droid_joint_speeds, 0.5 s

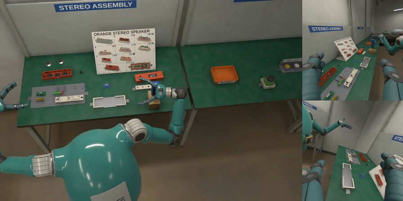R joints 14 41 75 122 137 -93 31, 291 -374 245, 48 87 -7, 80 -41 43, 126, tips 0 -75 146, 12 74 147, -12 74 147. L joints 56 57 27 101 -53 83 -133, 488 250 316, 18 -98 -7, -98 -17 -13, 126, tips 0 75 145, 12 -74 147, -12 -74 147. Torso joints 346. Base. Camera -490 8 1591, 45 -26 -86, -43 -90 5

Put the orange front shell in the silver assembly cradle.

[0.00, 0.00, -0.01, 0.00, -0.01, 0.01, 0.00, 0.00, 0.000, 0.000, 0.000, 0.000, 0.000, 0.000, 0.000, 0.000, 0.000, 0.00, 0.00, 0.00, -0.01, 0.00, 0.00, -0.01, 0.00, 0.000, 0.000, 0.000, 0.000, 0.000, 0.000, 0.000, 0.000, 0.000, 0.000, 0.011, 0.010, -0.084]
